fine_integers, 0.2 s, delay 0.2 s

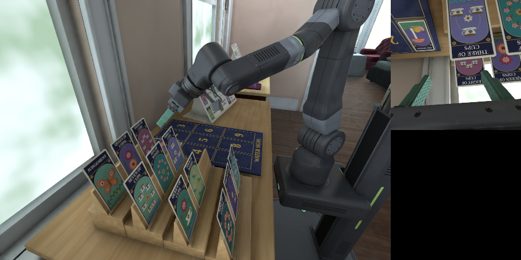R 594 209 214, 63 -3 -77, 5 100 0, 87. Base. Camera 375 724 467, 21 -85 -48, -97 -24 0
59423,20856,21401,577,24568,-198,8664,0,0,0

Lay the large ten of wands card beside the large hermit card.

55820,29601,21633,273,22126,-105,8664,-10,-12,1
